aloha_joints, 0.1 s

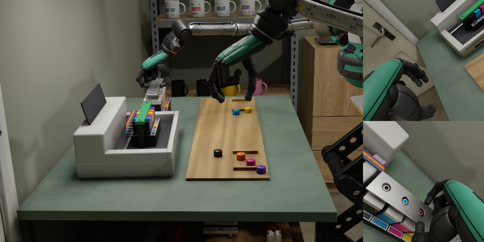R joints 86 37 -74 67 56 -64 27, 704 -247 118, 0 -11 -99, 100 5 -1, 22, tips 17 21 107, 17 71 108, 7 45 64, -10 43 57, -22 42 51. L joints 104 98 -77 126 83 -74 30, 431 369 247, 0 0 -100, -100 0 0, 43, tips 15 -18 125, 24 -76 125, 6 -76 125, -10 -40 66, -21 -39 59. Torso joints 226. Base. Camera 433 1466 528, 10 -95 -29, -99 -9 -4
[1.820, 1.708, -1.340, 2.203, 1.444, -1.286, 0.522, 0.45, 0.015, -0.018, 0.125, 0.024, -0.076, 0.125, 0.006, -0.076, 0.125, -0.010, -0.040, 0.066, -0.021, -0.039, 0.059, 1.504, 0.649, -1.289, 1.169, 0.978, -1.108, 0.479, 0.23, 0.017, 0.021, 0.107, 0.017, 0.071, 0.108, 0.007, 0.045, 0.064, -0.010, 0.043, 0.057, -0.022, 0.042, 0.051, 0.226, 0.000, 0.000, 0.000]

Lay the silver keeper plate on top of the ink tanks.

[1.820, 1.709, -1.340, 2.203, 1.444, -1.285, 0.522, 0.44, 0.015, -0.018, 0.125, 0.023, -0.075, 0.125, 0.006, -0.076, 0.125, -0.010, -0.040, 0.066, -0.021, -0.039, 0.059, 1.479, 0.645, -1.293, 1.161, 0.963, -1.082, 0.485, 0.07, 0.018, 0.031, 0.104, 0.019, 0.060, 0.104, 0.007, 0.045, 0.064, -0.010, 0.043, 0.057, -0.021, 0.042, 0.052, 0.226, 0.000, 0.000, 0.000]
